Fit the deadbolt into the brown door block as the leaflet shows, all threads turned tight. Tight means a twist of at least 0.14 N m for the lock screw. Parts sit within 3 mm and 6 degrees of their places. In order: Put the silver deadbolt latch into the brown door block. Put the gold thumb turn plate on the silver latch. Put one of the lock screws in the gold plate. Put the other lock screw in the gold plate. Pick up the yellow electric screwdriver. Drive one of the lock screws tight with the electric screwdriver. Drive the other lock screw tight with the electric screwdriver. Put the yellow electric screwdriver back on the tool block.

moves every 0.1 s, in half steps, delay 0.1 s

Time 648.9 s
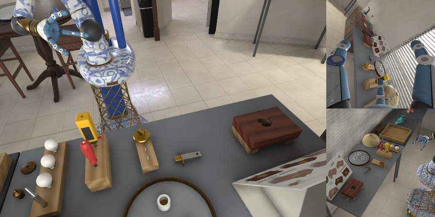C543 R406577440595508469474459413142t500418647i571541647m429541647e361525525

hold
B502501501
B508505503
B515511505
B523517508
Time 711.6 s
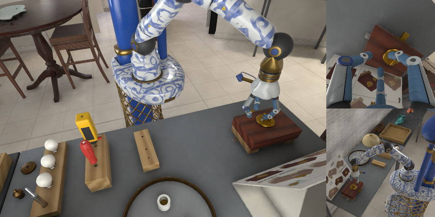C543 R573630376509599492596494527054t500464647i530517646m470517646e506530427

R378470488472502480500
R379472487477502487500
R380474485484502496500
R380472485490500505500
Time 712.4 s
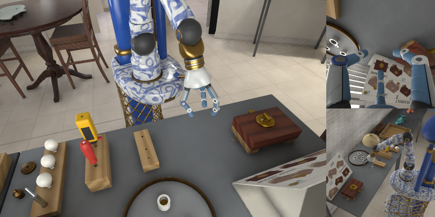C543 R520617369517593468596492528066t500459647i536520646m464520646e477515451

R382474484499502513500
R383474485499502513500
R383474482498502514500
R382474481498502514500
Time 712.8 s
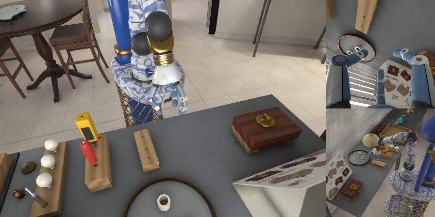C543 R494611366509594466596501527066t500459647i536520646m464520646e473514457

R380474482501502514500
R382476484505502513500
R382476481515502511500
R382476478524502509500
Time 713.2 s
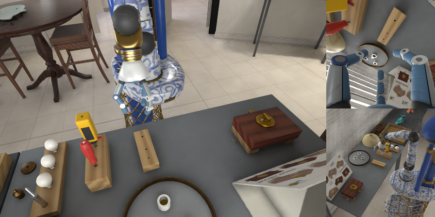C543 R467606363500595468596509525066t500459647i536520646m464520646e471514455

R380478477534502504500
R380480477538500500500
R386484479532500497500
R400490484522500496500e479530416
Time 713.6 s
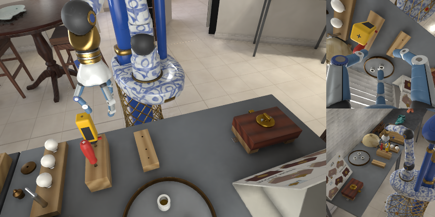C543 R441601359498600492596504526066t500459647i536520646m464520646e468518435

R434504489
R469516493503500500500
R490512499
R497504500
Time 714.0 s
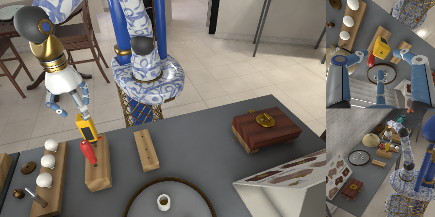C543 R429602357500600500596500526066t500459647i536520646m464520646e465522427

hold
hold
hold
R499510504500500503500
R496522510502500504500
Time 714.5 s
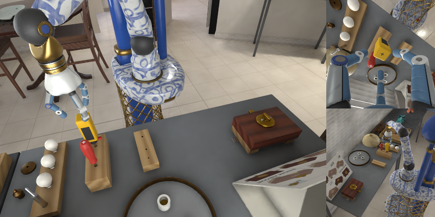C543 R428603358500600500596500526066t500459647i536520646m464520646e466521427

R498532509
R499542504
R499556501
R499568501
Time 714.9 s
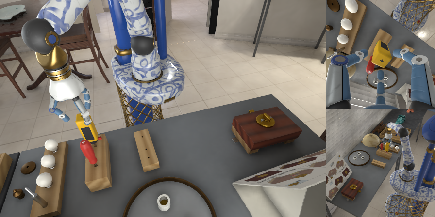C543 R428611359498600501596502527066t500459647i536520646m464520646e465522425

R497574500
R497572500499500501500
R499558501
R499542501
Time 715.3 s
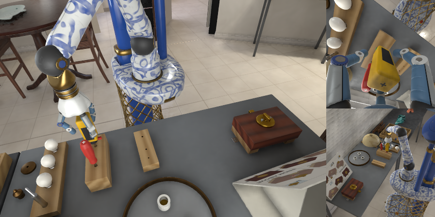C543 R427627359498600501596502527066t500459647i536520646m464520646e464526420

R500524500
R500510500
hold
hold
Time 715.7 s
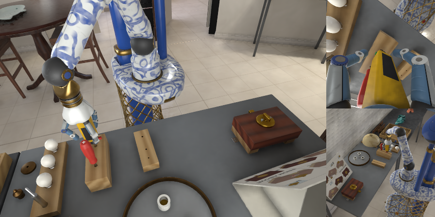C543 R427631359498600500596502527066t500459647i536520646m464520646e463527418

Rt500503500i498499500m502499500
Rt500505500i496498500m504498500
Rt500505500i496498500
Rt500505500i496498500m504498500
Rt500505500i496498500m504498500
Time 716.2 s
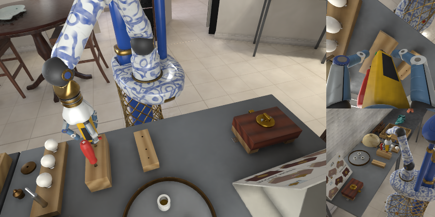C543 R427631359498600500596502527058t500464647i532518646m468519646e464527418

Rt500505500i496498500m504498500
Rt500505500i496498500m504498500
Rt500505500i496498500m504498500
Rt500505500i496498500m504498500
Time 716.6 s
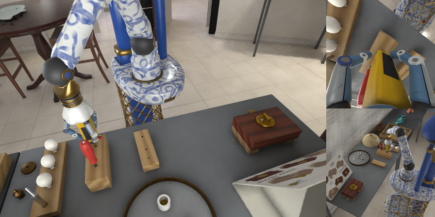C543 R427631359498600500596502527047t500470647i528516646m472517646e464527418

Rt500505500i500501500m499500500
Rt500505500i501501500
Rt500505500
Rt500505500
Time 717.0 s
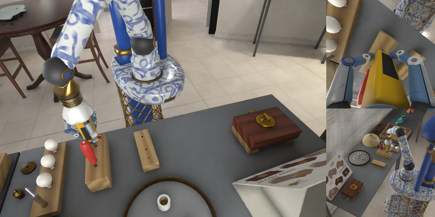C543 R427631359498600500596502527044t500476647i528516647m471516647e464527418

Rt500501500i499500500m501500500
Rt500511495i484491494m516491494
Rt500522488i470483485m530483485
Rt500530481i463478475m537479475
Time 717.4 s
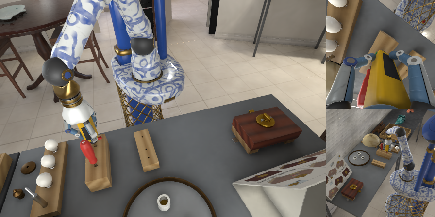C543 R427631359498600500596502527037t500480646i526514646m473514646e463527418

Rt500528483i464480476m536480477
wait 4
R501496501
hold
hold
R501476501
R503454500
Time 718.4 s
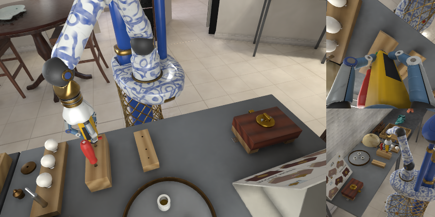C543 R427631359498600500596502527036t500481645i525514646m474514645e464526419

R500442500
R499438499
R499440499
R504448501
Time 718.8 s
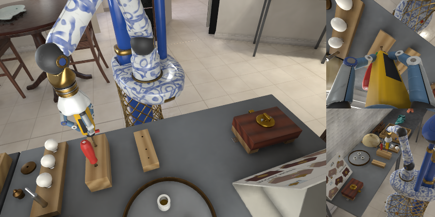C543 R427619359498600500596502527035t500481645i525514646m474514645e465523424

R527464503499500501500
R556478508496500502500
R588482513487500502500
R611484518479500502500
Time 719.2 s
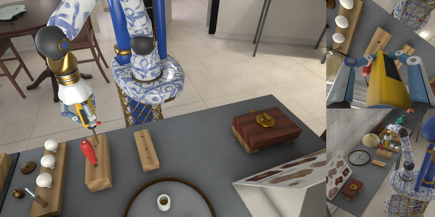C543 R436612360496600497596504526035t500481645i525514646m474514645e469519433

R623486520476500500500
R625488517476500497500
R624490516483498495500
R625490517491498492500
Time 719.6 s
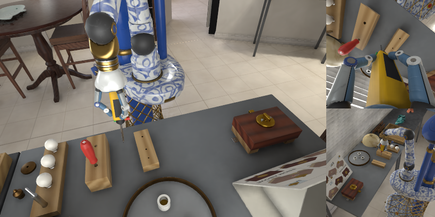C543 R463609363497598479596509526035t500481645i525514646m474514645e472514451

R625492515498500490500t500526485i464480476m536481477
R624492513501500490500
R625494512502498489500
R627494513502498489500
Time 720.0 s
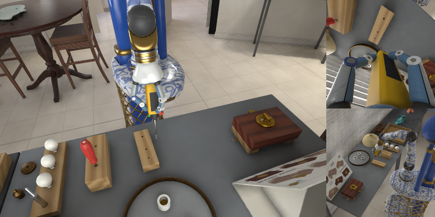C543 R491608366503597476596503526035t500481645i525514646m474514645e475514453

R625494515504498490500
R625494515504498490500
R625494512504498490500
R625494512504498490500
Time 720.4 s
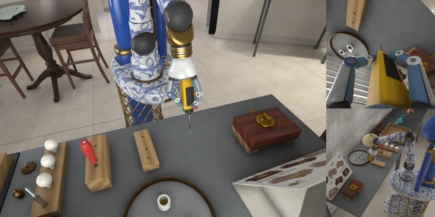C543 R519607369510597478596496527035t500481645i525514646m474514645e480515449

R627494513504500493500
R627494513505500494500
R627494513511498500500
R627492513517498505500
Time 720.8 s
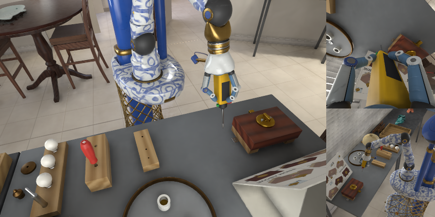C543 R547606373514597482596491527035t500481645i525514646m474514645e490519439

R628492512522498512500
R627492513523498516500
R615492514518500513500
R597494513510500509500
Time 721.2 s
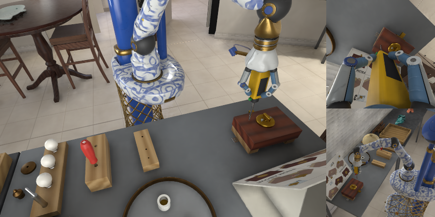C543 R575605376503600498596497527035t500481645i525514646m474514645e512533425

R560508509504500504500
R526522502
R506514500
hold
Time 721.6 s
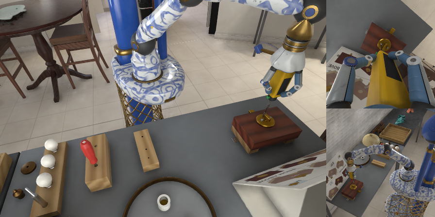C543 R586608378499600501596500526035t500481645i525514646m474514645e520541423

hold
hold
hold
hold
hold
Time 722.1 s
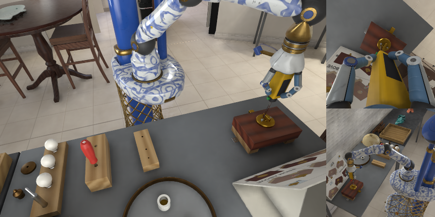C543 R586608378500600501596500527035t500481645i525514646m474514645e519540423

R497498500
R497500500
Rt500525486i463481475m537481476
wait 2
R499502501
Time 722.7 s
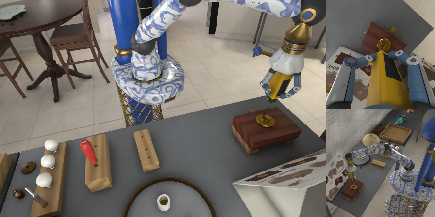C543 R586608378500600501596500527035t500481645i525514646m474514645e519540423

R500506503
R500508503
R500508503
hold
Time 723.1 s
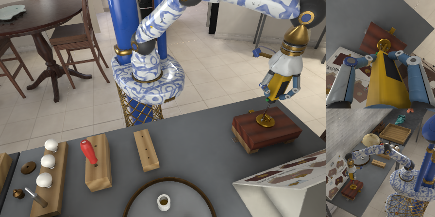C543 R586610378500600501596500527035t500481645i525514646m474514645e519540423

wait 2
R500500500
R500506500
R499512501
R497516500500502500500
hold
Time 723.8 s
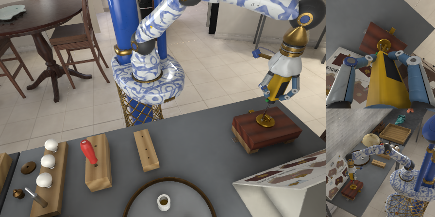C543 R586611378501600501596499526035t500482645i525514645m474514645e519540423

R501514499
hold
R500516500501502501500
R500516500
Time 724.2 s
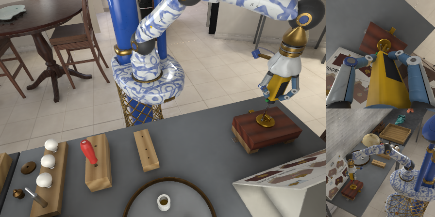C543 R586611378501600501597499526035t500482645i525514645m474515645e519540423

hold
hold
R500516500501502501500
hold
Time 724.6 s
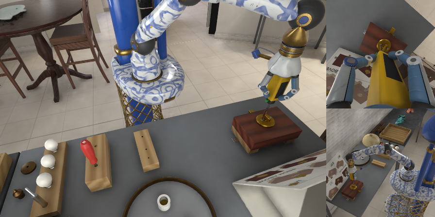C543 R586611378501600501597499525035t500482645i526514645m475515645e519540423

hold
R501516499501502501500t500526484i464480477m535480478
hold
hold
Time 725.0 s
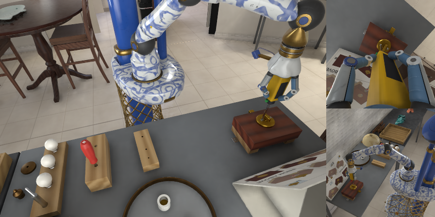C543 R586611378501600501597499524035t500482644i526514645m475515645e519540423

R500516500499502501500
hold
R500514500501502501500
R500516500
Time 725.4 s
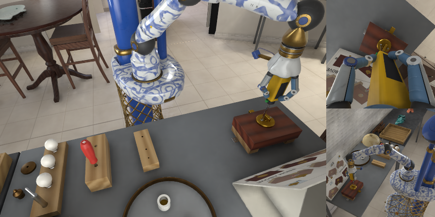C543 R586611378501600501597499523035t500482644i526513645m475515645e519540423

hold
R501516501500502503500
hold
hold
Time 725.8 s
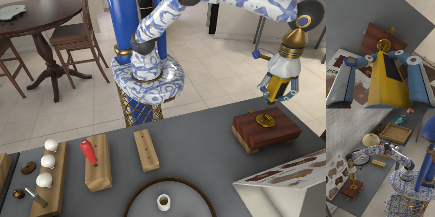C543 R586612378501600501598499522035t500482644i526513645m475515645e519540423

R500516500500502500500i463481476m535478477
hold
hold
R500516500500502503500
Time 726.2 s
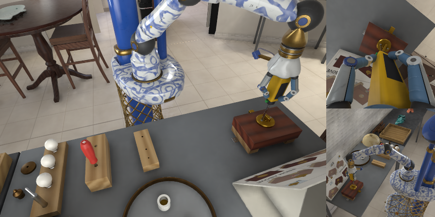C543 R586612378501600501598498521035t500482644i526514645m475515645e519540423

hold
R500516500501502501500
hold
Rt500525486i459487477m530473478
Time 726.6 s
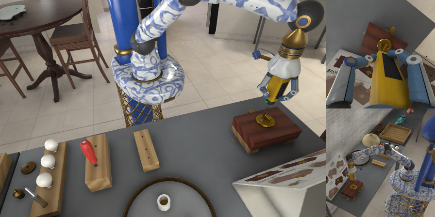C543 R586612377502600501598498521035t500483644i529509645m479520645e519540423

Rt500524486i458489477m528470478
R500498500500500500500
Ri457490476m527470478
R500500500
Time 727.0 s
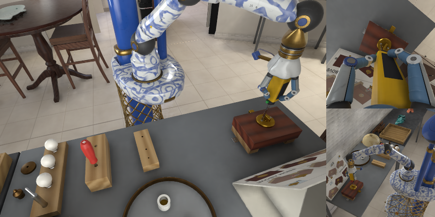C543 R586612377502600500597498523035t500482644i529509645m479518645e518540423

Ri456491475m527470477
hold
Rt501525485i456492475m527469477
R500496500500492500500
R500492500500478500500t501525486i455493476m526468477
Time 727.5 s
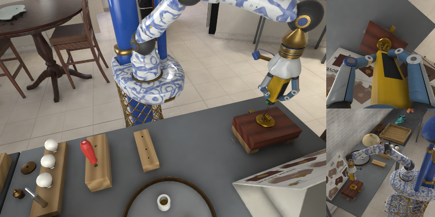C543 R586612378502600500597498525035t500482644i529510645m478518645e519540423

R500490500500478500500
R499492499499484499500t501525485i456490474
R499492499500486497500
R499492499500486497500t501526484i459488475m531474476
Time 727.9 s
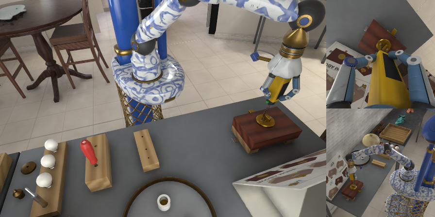C543 R586611378502600501591498542035t500482645i525514645m474513646e518540422

R499492499499488499500
R499492499500488500500t501526485i461486476m534477476
R499492499500492500500
Rt501526484i464484476m536479475
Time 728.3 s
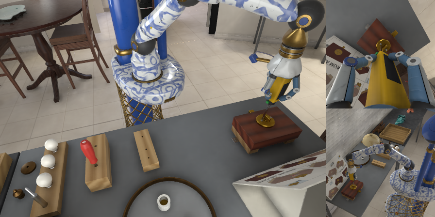C543 R586611378501600501585498552035t500482645i522517645m472510646e518540421

R500492500t501525485i464483477
Rt501525485i465482477m537480475
hold
R500492500499498499500t501525485i465481477m538481475
R499492501499494499500
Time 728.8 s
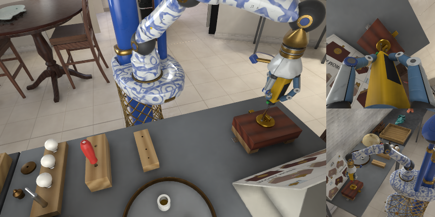C543 R586611377501600501585498553035t500482645i523517645m472510646e518540421

R499492501499492499500
R497498500500490500500i467479477m539483475
R499500499500492500500
Ri468478477m540485475
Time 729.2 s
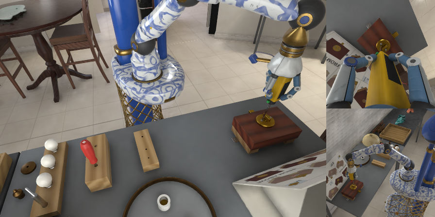C543 R586611377502600501581498558035t500482645i522517645m471510646e518540421

hold
hold
R500482500i467478477m540485474
R501466501
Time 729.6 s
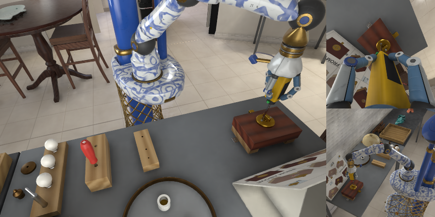C543 R586609377502600500581498559035t500482645i523516645m472511646e518540421

R512460505
R523466508503498500500
R536484508
R540504510503500500500m539484474
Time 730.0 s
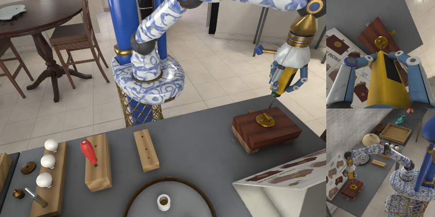C543 R591603379502600502581498559035t500482645i525514646m474513646e522543421

R526518507
R509524502
R500514500
R500502500
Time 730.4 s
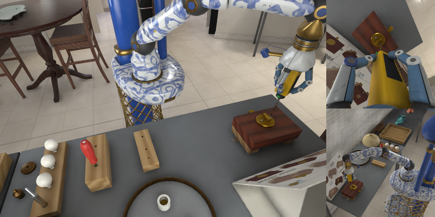C543 R594608380501600502581497559035t500482645i526513646m475514645e524547420

Ri463481476m537483476
hold
hold
R500504500
R500508500
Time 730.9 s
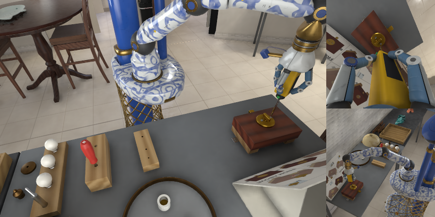C543 R595608380502600502581497559035t500482645i526513646m475515645e524547420

R500510500
R499508501
hold
Ri462482476m536482476
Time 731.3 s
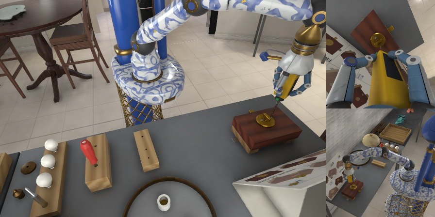C543 R595610380502600502581497559035t500482645i526513646m475515645e524547420

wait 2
R500500500
R500506500
R500512500500502500500
R500514500
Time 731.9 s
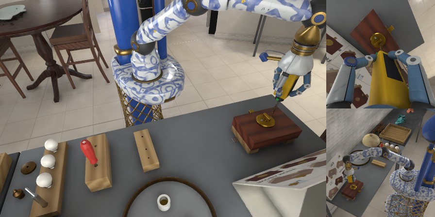C543 R595611380502600502581497558034t500483644i526513646m475515645e524547420

R500514500t500524486i461483475
R500514500
R500514500500502503500
R500516500
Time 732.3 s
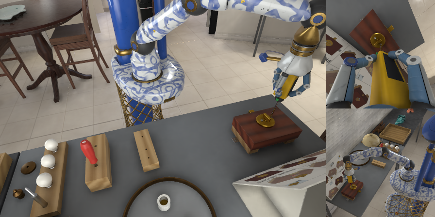C543 R595611380502600502581497558034t500483644i527513646m476515645e525547420

hold
R499516499500502500500
Rt500523487m535480476
hold
